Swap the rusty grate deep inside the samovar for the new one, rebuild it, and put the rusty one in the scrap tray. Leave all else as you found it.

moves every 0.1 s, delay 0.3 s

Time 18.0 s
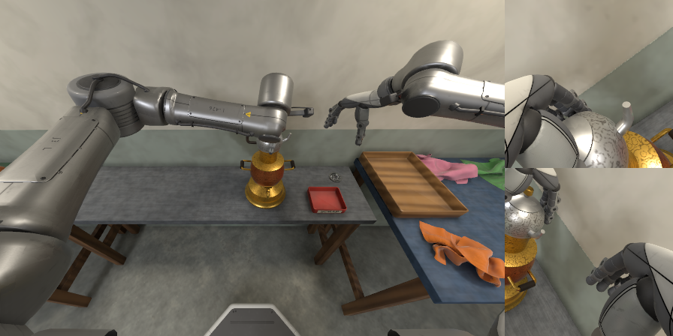C546 R573580367500600500453500588095t510496634i525606636m506607635r489607631e645534279 L520595377500600500498500400093t510503634i525394636m506395635r489394631e430542337 E500546

Rt499495498i500503499m500501500 Li500506500m500499500r500505500
Rt499499500i500501500m500500501 L499499499r500505500
Rt499495499i500502499m500501500 Lt500494501i500501500m500502500r500501500
Rm500501500 Lt501482501i500506501m500505500r500502500
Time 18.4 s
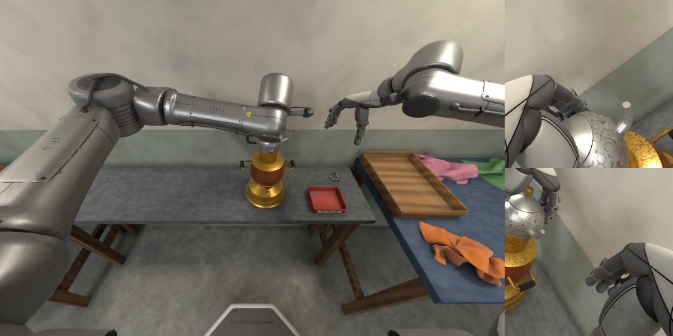C546 R573580367500600500453500588087t510501635i525604636m506605635r489607631e645534279 L520595377500600500498500400089t510503633i525400635m507395635r489400631e430542337 E500546

Lt501472501i499512501m500508500r500503500
Lt501470500i499514501m500508500r500504500
L499495499t501471499i499515500m500510500r500505500
L499487499t501472499
L495475499t501472499
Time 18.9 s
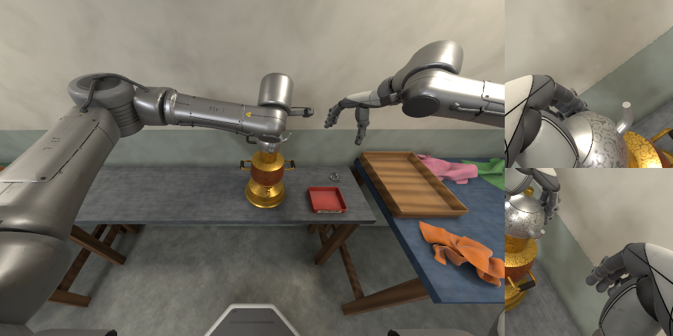C546 R573580367500600500453500588094t510496634i525606635m506606635r489607631e645534279 L520595377500600500498500400085t510500634i525401636m507396635r489400631e430542337 E500546

L488463499t501472499m500509500
L476466498t501472500e479479494
L460484498t501472500r500505501
L449506499t501472500
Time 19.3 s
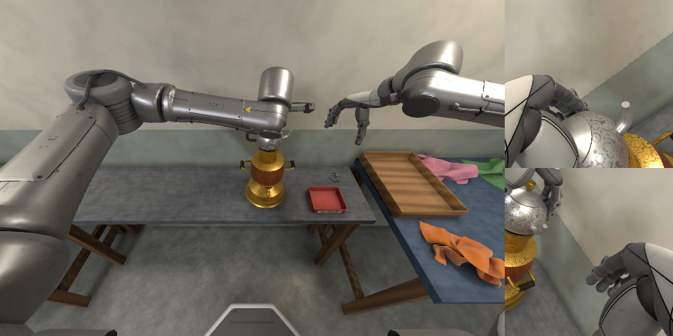C546 R573580367500600500453500588094t510496634i525606635m506606635r489607631e645534278 L519589377500600500498500400084t510500634i525401635m507397635r489400631e428538336 E500546

L447520500t501472499
L449525499t501471499r500504500
L450526498t501471500e457514483
L451526498t501472500
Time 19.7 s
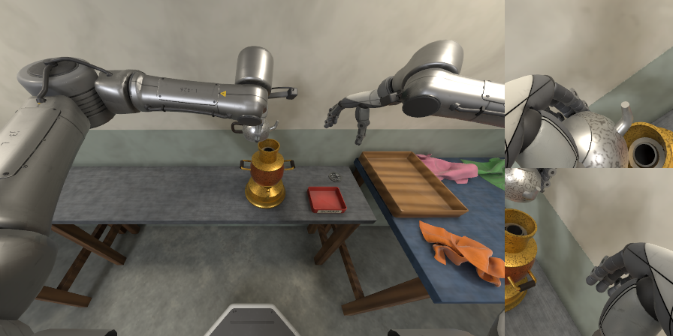C546 R573580367500600500453500588094t510496634i525606635m506606635r489607631e645534279 L506584378500600500498500400085t510500634i525402635m507397635r489401631e416536334 E500546

L450526498t500472500
L450526498t500472499
L450526499t500471499
R495500500 L450526499t500471499e466509474
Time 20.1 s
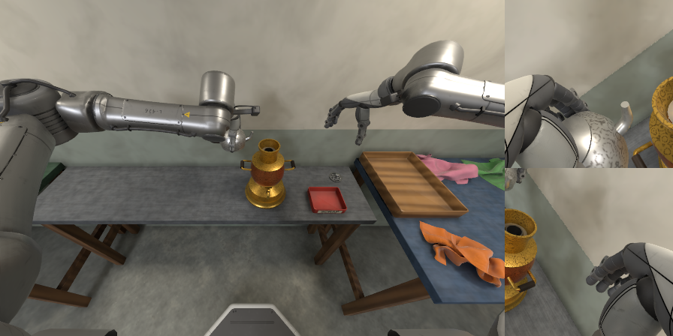C546 R573580367500600500453500588094t510496634i525606635m506606635r489607631e646534278 L486595378500600500498500400085t510500634i525402635m507397635r489400631e398542327 E500546

R489501500 L450526499t500472499
R479503502500501500500 L450526499t500472499
R467506504 L450527498t500472499
R458509507500501500500 L449527499t500472500
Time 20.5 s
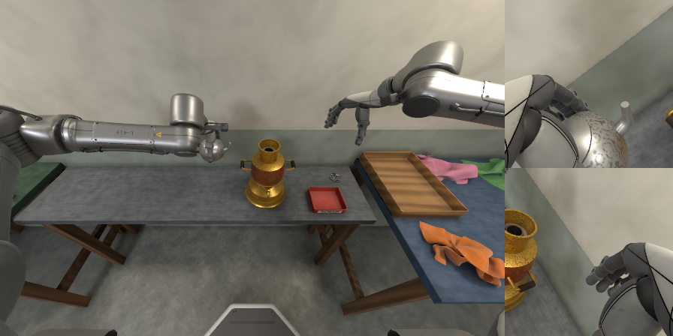C546 R572580367500600500453500589094t510496634i525606635m506606635r489607631e645535280 L463608378500600500498500400084t510500634i525402635m507397635r489400631e379549314 E500546

R452510507500501500500 L450526499t500472500e477505472
R450510507500502500500 L450526499t500472500e480504474
R450510507 L451525498t500472499r501504500e483504476
R450510508501501500500 L451526498t500472499e485503477
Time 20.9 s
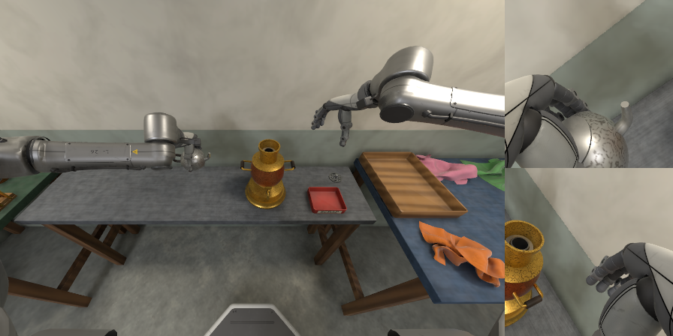C546 R559584370500600500455500589094t510496634i525606635m506606635r489607631e639541293 L442620379500600500498500400084t510500634i525402635m507397635r489400631e367553302 E500546

R450509508501501500500 L451525499t500472499
R452511507 L451527498t500472499
R455509506500501500500 L451525499t500472500
R464508505 L452525499t500472500
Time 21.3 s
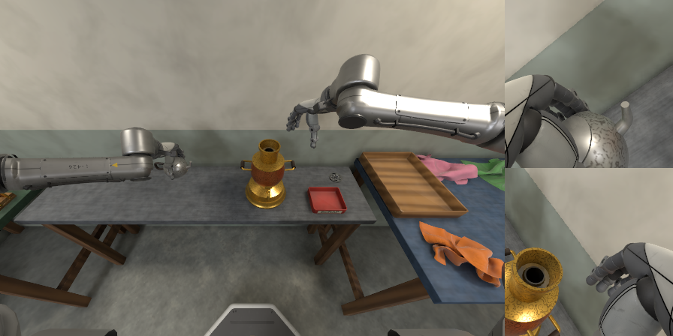C546 R538588374500600500457500590094t510496634i525606635m506606635r489607631e626547309 L423632379500600500498500400084t510500634i525402635m507397635r489400631e360554292 E500546

R474505503501501501500 L452525499t500472500
R486503501 L452525498t500472499
L454526498t500472499
R501499499 L463528498t500472499e500513498
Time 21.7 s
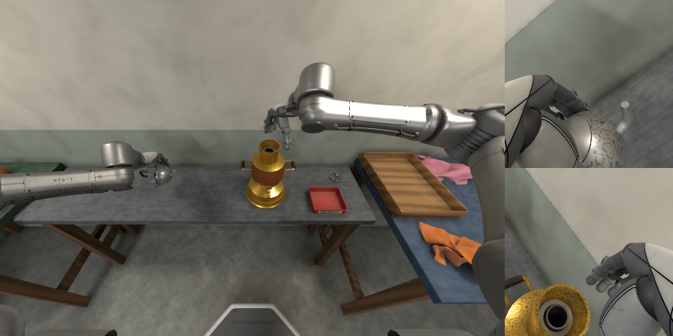C546 R521592377501600499458501591094t510496634i525606635m506606635r489607631e614551319 L402643379500600500498500400084t510500634i525402635m507397635r489400631e357557284 E500546

L477531499t500472499e504518505
L490528499t500472500
L498520499t500472500
L501511499t500472500
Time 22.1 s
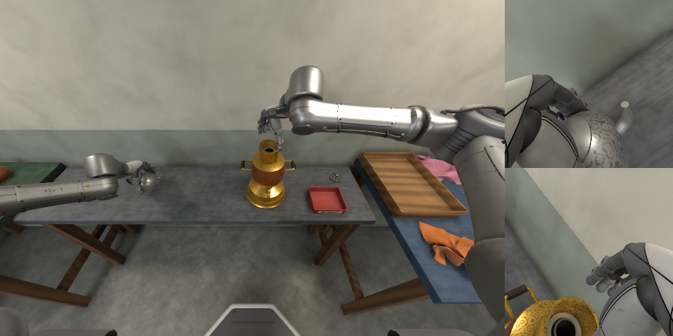C546 R519592377500600500458500591094t510496634i525606635m506606635r489607631e613552320 L386653379500600500498500400084t510500634i525402635m507397635r489400631e356559282 E500546

Lt500472499
Lt500472499r500505500
Lt500472499
Lt500472499
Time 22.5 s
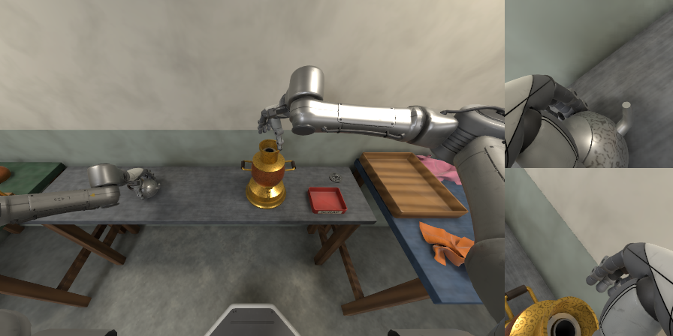C546 R519593377500600500458500591094t510496634i525606635m506606635r489607631e613552320 L383663379500600500498500400084t510500634i525402635m507397635r489400631e357566283 E500546

R500503499 L501500499t500486501i499507501m500504500r500502500
R501509499 L501500499500499500500t500500501i500499500m500500501r500499500
R501517499 Lt500501500m500499500
R501523499 Lr500499500
R501524498 Lt500500499i500499500m500499500r500499500
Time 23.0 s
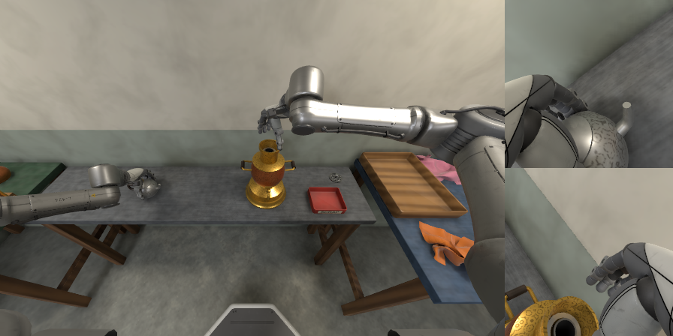C546 R518594378500600500458500591094t510496634i525606635m506606635r489607631e612553320 L383663380500600500498500400085t510500634i525401636m507397635r489400631e357566283 E500546

R501521498 Lt500501500m500498500r500498500
R501514498 Lt499504500i500495500m500495500r500495500
Lt499507500i500490500m500492500r500490500
Lt499507500i499493501r500491500
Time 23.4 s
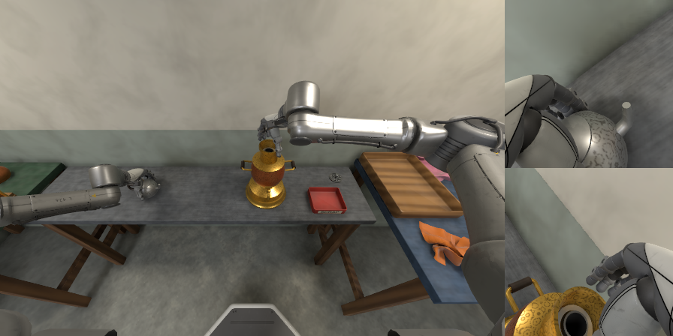C546 R519602378500600500458500591094t510496634i525606635m506606635r489607631e612558320 L383664379500600500499500400088t510502633i525400635m507396635r489399631e357567283 E500546

Li499493500r500493500
Lt500501500
R501499499
hold
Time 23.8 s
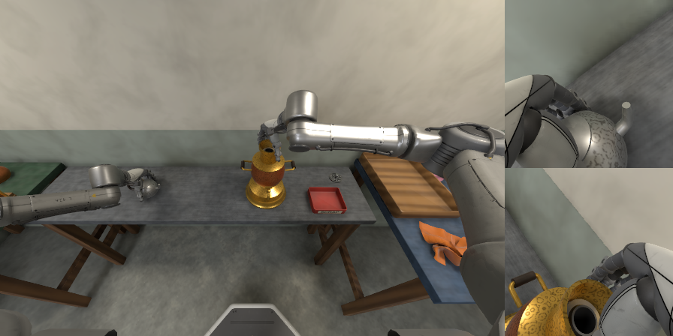C546 R519605377500600500458500591094t510496634i525606635m506606635r489607631e612560320 L383664379500600500499500400104t509509633i525390636m507388636r489389631e357567283 E500546

hold
hold
L502498499
L503498499
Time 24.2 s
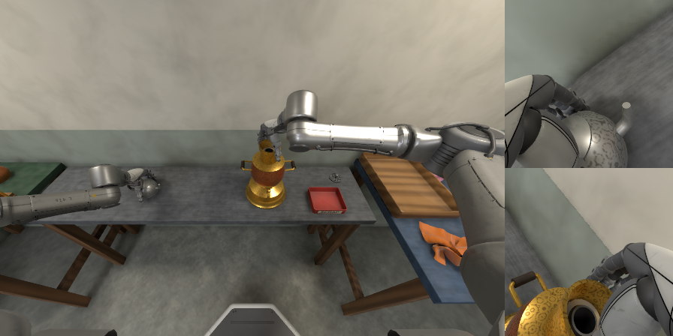C546 R519605377500600500458500591094t510496634i525606635m506606635r489607631e612560320 L383664379500600500499500400104t509510633i525388634m507387636r489387631e357567283 E500546

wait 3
Rt501504500i500496500m500497500r500496500
Rt501506500i500494500m500495500r500495500
Ri500494500r500495500
Rt501505500i500494500m500495500r500495500
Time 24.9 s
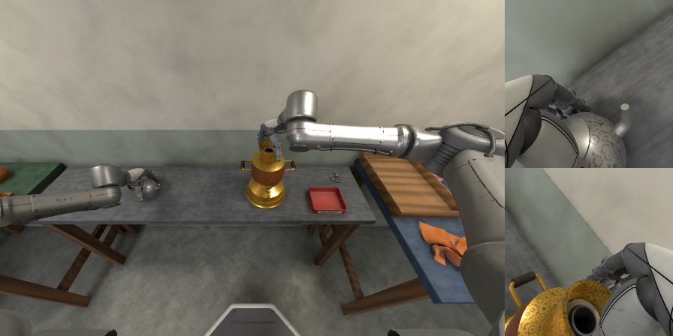C546 R519605377500600500458500591093t510497634i525605635m506606635r489606631e612560320 L384664379500600500499500400104t509510633i525388634m507387636r489387631e357567283 E500546

Rt501506500i500494500m500495500r500495500
Rt501506500i500494500m500495500r500495500
Rt501506500i500494500m500495500r500495500
Rt500500501i500494500m500495500r500495500
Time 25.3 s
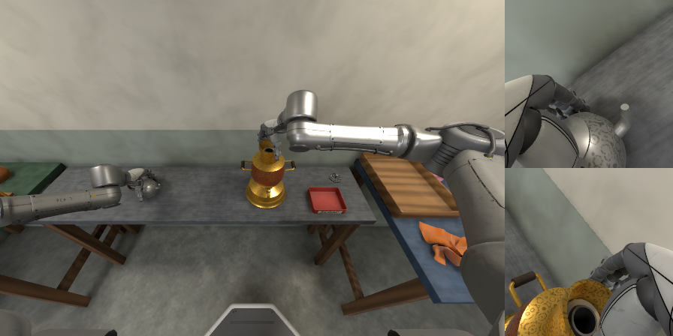C546 R519605377500600500458500591078t511504634i525597635m506599635r489599631e612560320 L384664379500600500499500400104t509510633i525388634m507387636r489387631e357567283 E500546

Rt500498500i500494500m500495500r500495500
Ri500500501m500495500r500495500
Ri500501500m500495500r500495500
Ri500502500m500495500r500495500
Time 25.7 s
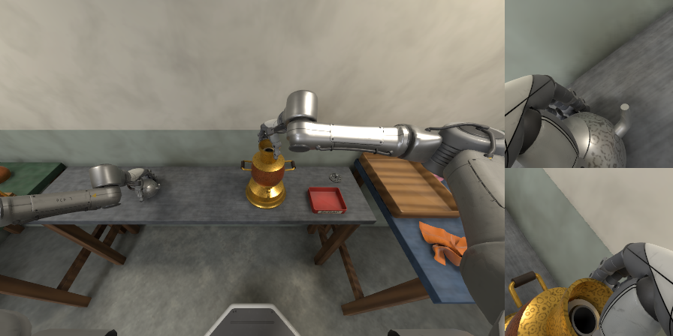C546 R519605377500600500458500591070t511506634i525590635m506593635r489593631e612560320 L384664379500600500499500400104t509510633i525388634m507387636r489387631e357567283 E500546

Rm500499500r500495500
Rt500508500i500497500m500499499r500497500
Rt501516500i500493500m500497499
Rt501520499i499490499m500495499
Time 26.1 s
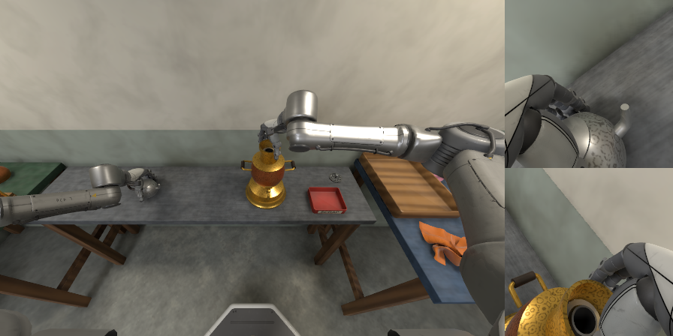C546 R519605377500600500458500591069t511505634i525592635m506589636r489587631e612560320 L384664379500600500499500400104t509510633i525388634m507387636r489387631e357567283 E500546

R501494499t500517499m500493499 L501495499
R501487499t500517499i499489499m500490499r500498500 L501488499
R501476499t500517499r500497500 L501477499
R501466499t500517499e497476504 L500465498
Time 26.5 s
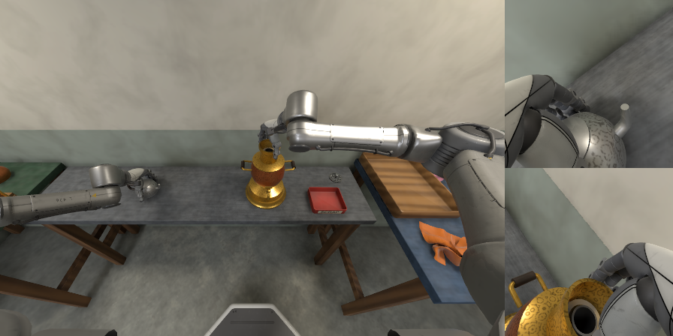C546 R519605377500600500458500591064t512510634i525589635m506590635r489585631e612560320 L384664379500600500499500400104t509510633i525388634m507387636r489387631e357567283 E500546

R511468502t500517499 L501455499
R528482509t500517499 L504450498
R544500515t500517499 L513451499500501500500
R551513517500500500500t500517499 L526455499500502500500
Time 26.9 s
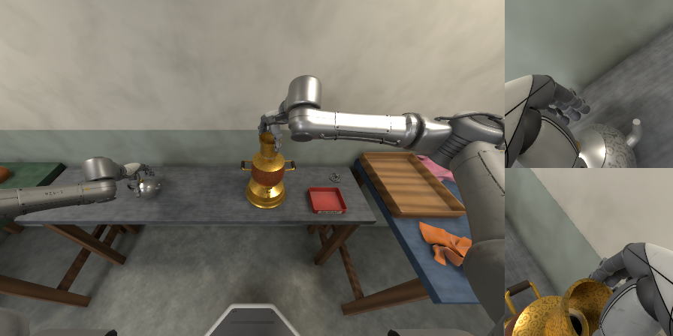C546 R520594378500600500458500591063t512510634i525589635m506589636r489584631e614552320 L384651379500600500499500400104t509510633i525388634m507387636r489387631e355557281 E500546

R552520518t500517499r500498500 L537464500499503500500e503483507
R551521518t500517499 L545473499499504500500e506490513
R550521518t499517499 L549479500500504500500e507496516
R550521517t499517499r500497499 L549481499500504500500e510499520
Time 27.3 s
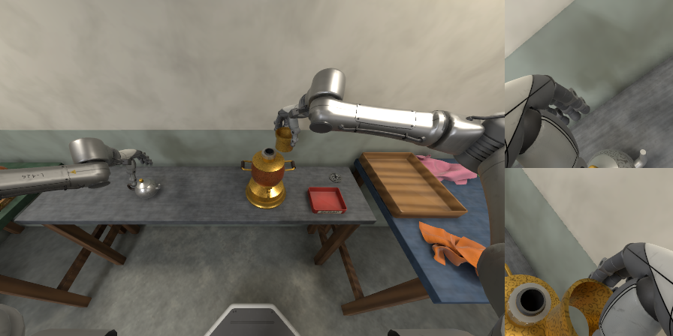C546 R536597384500600500458500591063t512510634i525589635m506589636r489584631e621552314 L390634379500600500497500400104t509510633i525388634m507387636r489387631e354549280 E500546

R549524516t499517499 L547480499500503500500
R545529515t499517499 L545481499500503500500
R539537513t499518499r500498500 L537485499500503500500
R530544510t499518499 L527489500
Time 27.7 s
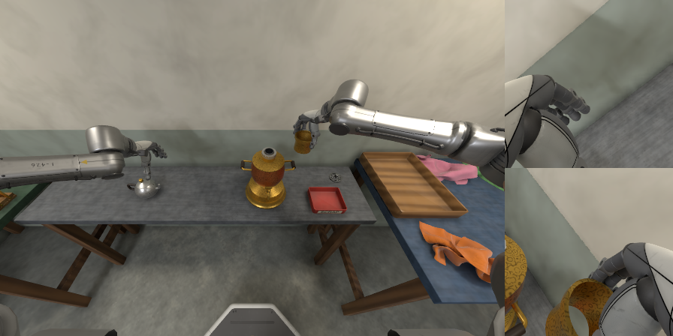C546 R559608392500600500458500591063t512510634i525589635m506589636r489584631e631556304 L412625379500600500492500400104t509510633i525388634m507387636r489387631e357546286 E500546

R520551506t499518499e497524500 L515494499
R511554502t499518499e494527502 L507497499500501499500
R504556500t499518499
R500556499t498518498
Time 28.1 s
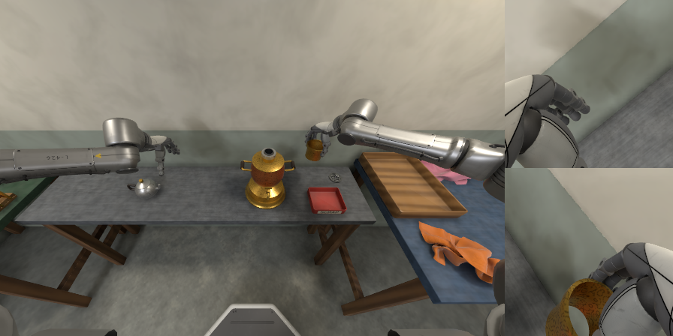C546 R572625396500600499458500591063t512510634i525589635m506589636r489584631e632563301 L423620379500600500489500401104t509510633i525388634m507387636r489387631e360546291 E500546

R499553499t498518498
R499545499t498518499
R499535498t498517499
R499523498t498517499
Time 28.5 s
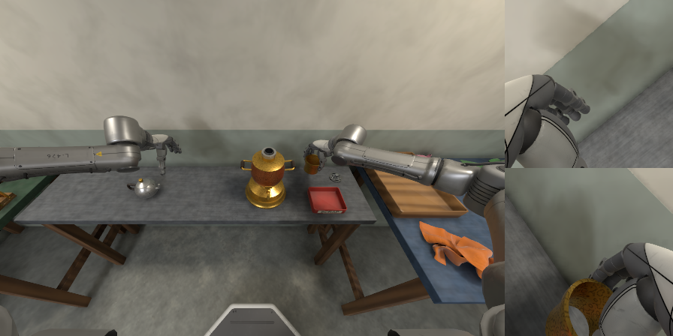C546 R573648397500600499458500591063t512510634i525589635m506589636r489584631e629576301 L424620379500600500488500401104t509510633i525388634m507387636r489387631e360546291 E500546

R500512499t498518499
R499504498t498518499
Rt498518499
Rt498518499
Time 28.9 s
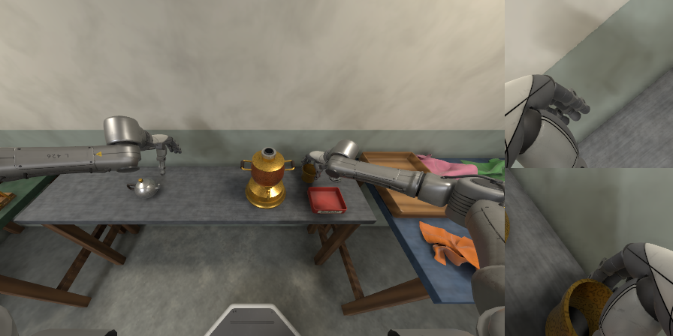C546 R573659397500600500458500591063t512510634i525588635m506589636r489584631e627582300 L424620379500600500488500401104t509510633i525388634m507387636r489387631e360546291 E500546

Rt497518499
Rt497518499 L500499499
Rt497518499
Rt497518499r501498500 L499499499
Rt497518499
Rt497518499
Rt497518499
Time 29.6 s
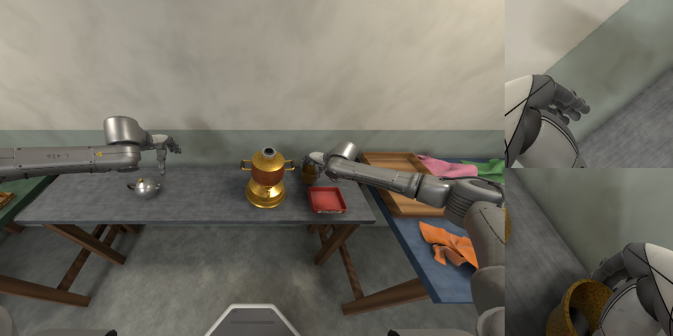C546 R573659397500600500458500591062t512510634i525588635m506589635r489583631e627583300 L424620379500600500488500401104t509510633i525388634m507387636r489387631e360546291 E500546

Rt497518498
Rt497514499i499493500m500494499r500499500
Rt499505500i500498500m500498500
R500499500500499500500t500499500i500501500m500501500r500501500
hold
Rt500499500i500501500m500501500r500502500
Ri500501500m500501500
Rt500498500i500503500m500503500r500503500
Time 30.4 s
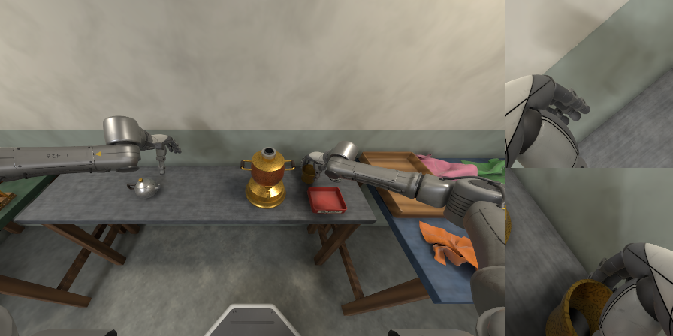C546 R573659397500600500457500591065t512508634i525589635m506590636r489583632e627583301 L424620379500600500488500401104t509510633i525388634m507387636r489387631e360545291 E500546

Rt499494500i500508500m500508500r500508500
R500498499t498490500i500511500m500510500r500515500
R500491499i500511500m500511500r500517500
R500481498500501500500t499496500
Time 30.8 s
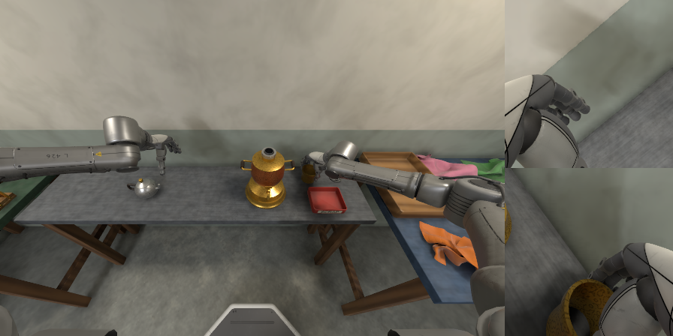C546 R573659397500600500457500590068t511507634i525590635m506591636r489585632e627583301 L424620379500600500488500401104t509510633i525388634m507387636r489387631e360545291 E500546

R500469498500502500500e505483503
R498461498500504500500t500501500e506479503
R494452497500510500500
R487447494500516500500
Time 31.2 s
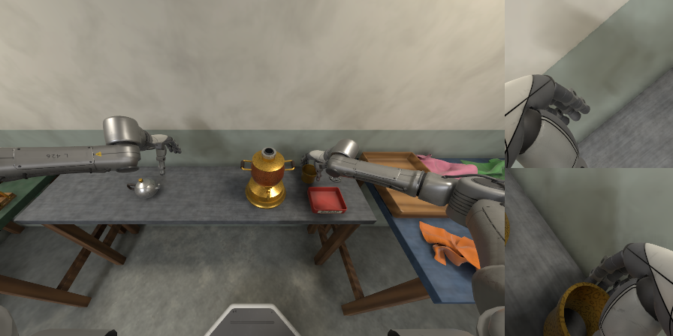C546 R573656397500600500458500591090t510497634i525603635m506603636r489603632e628581300 L424620379500600500488500401104t509510633i525388634m507387636r489387631e360545291 E500546

R478447492500523500500
R470451489500528500500
R464457487499532500500
R461461486499533500500e469497530
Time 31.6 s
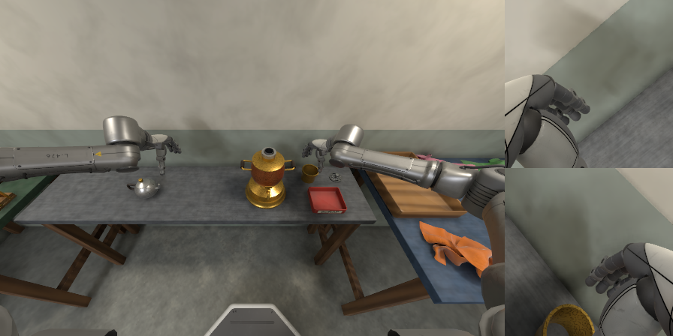C546 R569635395500600500474500597090t510498634i525604635m506604636r489604632e630572301 L424620379500600500488500401104t509510633i525388634m507387636r489387631e360545291 E500546

R461463485500533499500e461494535
R461463485500533499500
R460463485499534499500
R460464485499534500500e446478537
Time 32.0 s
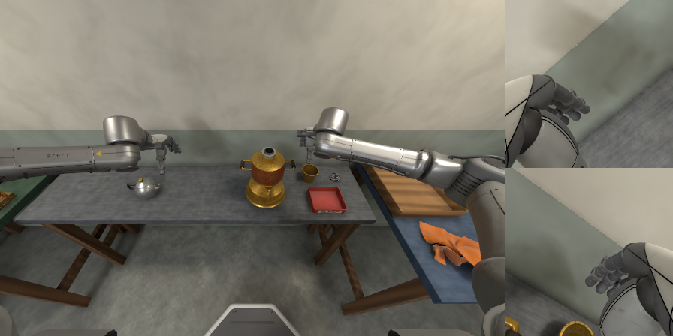C546 R555618391499600500519500598090t510498634i525604635m506604636r489604632e620571311 L424620379500600500488500401104t509510633i525388634m507387636r489387631e360545291 E500546

R460464485499533499500e446460535
R460464485499533499500e446439531
R461467485499533499500e445424524 Le501500502
R464473486499533499500e444425516
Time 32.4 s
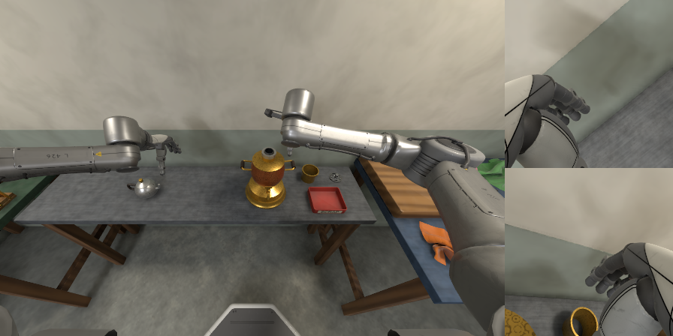C546 R541605386499600500557500582090t510498634i525604635m506604636r489604632e605568322 L424620379500600500488500401104t509510633i525388634m507387636r489387631e360545291 E500546

R470492487499531500500e447452510
R476511490500527500500e454479507
R487523494500518500500e469493504
R495521497500510500500e481496502
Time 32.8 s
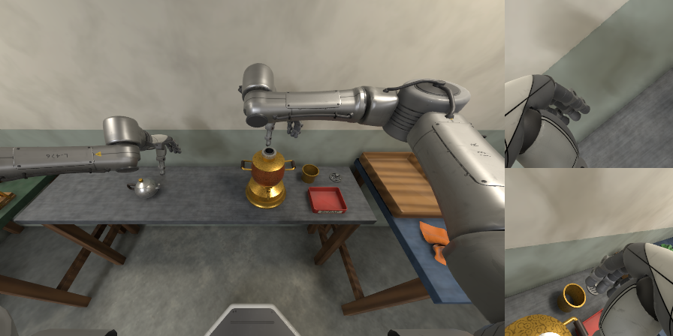C546 R524592380500600500591500542090t510498634i525604635m506604636r489604632e580536333 L424620379500600500488500401104t509510633i525388634m507387636r489387631e360545291 E500546

R501512498e491498501
hold
hold
hold
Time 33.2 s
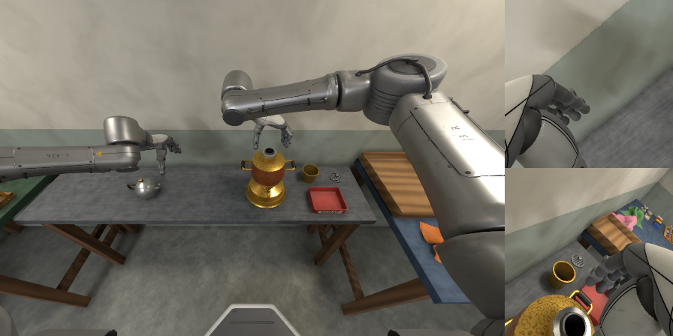C546 R519600378501600500598499520090t510498634i525604635m506604636r489604632e572534334 L424620379500600500488500401104t509510633i525388634m507387636r489387631e361545291 E500546

R500507499499500501500t500502500i500498500m500499500r500499500e496498500
R499515499t501506500i500494500m500495500r500496500e493497500
R500518498t501509500i500491500m500492500r500492500e491495500
R501515498t502510500i500490500m500490500r500490500e491494500
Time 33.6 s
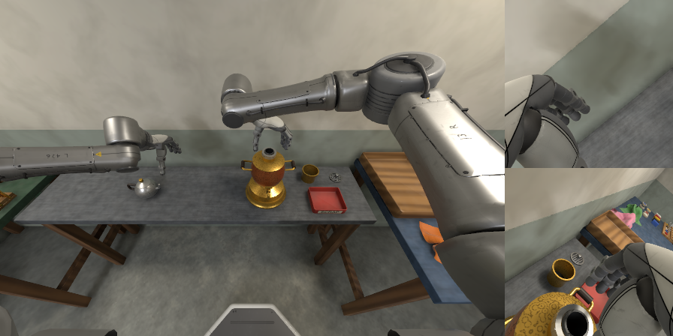C546 R519601378501600500598499520090t510498634i525604635m506604636r489604632e572534334 L424620379500600500488500401104t509510633i525388634m507387636r489387631e360545291 E500546

R501508499t501505500i500494500m500495500r500490500e493496500
R501502499t501505500i500495500m500495500r500496500
Rt500501500i500499500m500499500r500497500
Rt500507500i499496500m500497499
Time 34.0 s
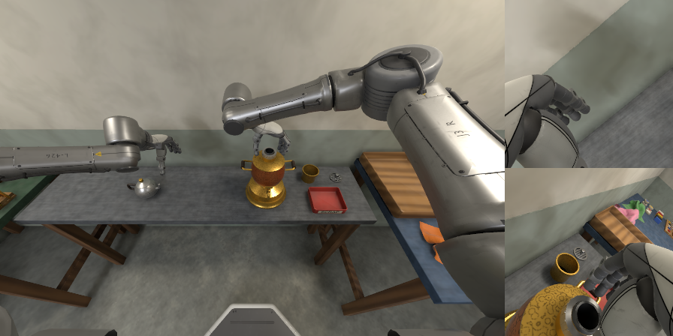C546 R519608378500600499598500520070t512508634i525593635m506595636r489595632e569531334 L424620379500600500488500401104t509510633i525388634m507387636r489387631e361545291 E500546

Rt500502500i500499500m500498500
Rt500505500i500497500m500498500
Rt500501500i500498500m500497500r500497500
Rt501504500i500495500m500495500r500495500
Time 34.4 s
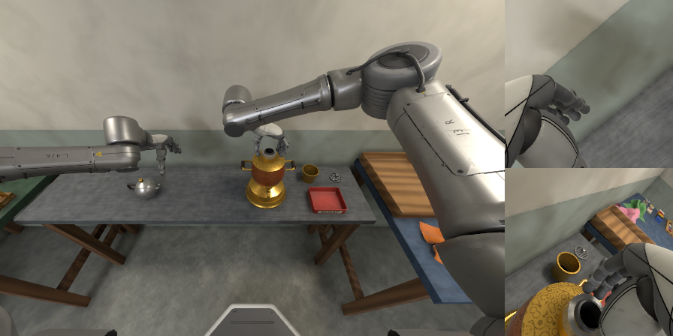C546 R519608378500600499598500520061t512513634i525589635m506591635r489591632e569531334 L424620379500600500488500401104t509510633i525388634m507387636r489387631e360545291 E500546

Rt501504500i500495500m500495500
Ri500495500m500495500r500495500
Rt501504500i500501500m500495500r500495500
Ri500501500m501500500r500495500
Rt501503500m500501500r500495500
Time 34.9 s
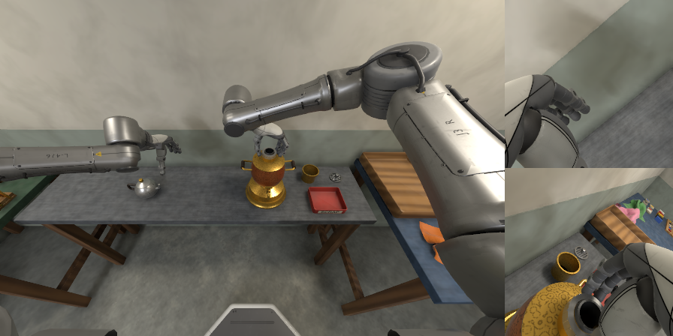C546 R519608378500600499598500520053t513517634i525585635m506586635r489586632e569531334 L424620379500600500488500401104t509510633i525388634m507387636r489387631e360545291 E500546

Rt500503500i500496500m500498500
Rt501512498i499491499m500493499
Rt501522496i499485498m500490498
R500499499500487500500t502524495i499485498m500490498e500489498
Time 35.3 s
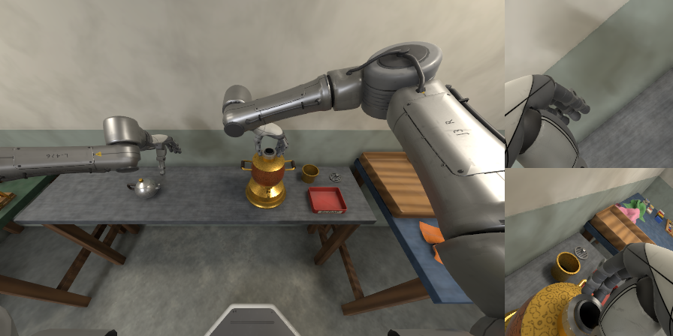C546 R519608378500600499598500520051t513519634i525586635m507586636r489581632e569531334 L424620379500600500488500401104t509510633i525388634m507387636r489387631e360545291 E500546

R500499498500465500500t502525494i499485497m500489497e514478494
R500499497500448501500t502524494r499498500e534488493
R502499495500442501500t501523494m500488497
R503499496500440501500t501523494
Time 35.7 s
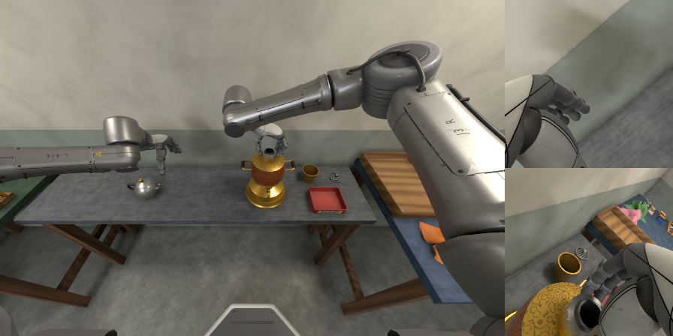C546 R518608378500600499595500532045t514522634i525582635m506585636r489579632e570526333 L424620379500600500488500401104t509510633i525388634m507387636r489387631e360545291 E500546

R503499496500440501500t501523494e554501485
R503499497500440501500t501524494i498487498m500489498e554501482
R504499497501440501500t501524494
R504499498500440502500t501524494e542500480
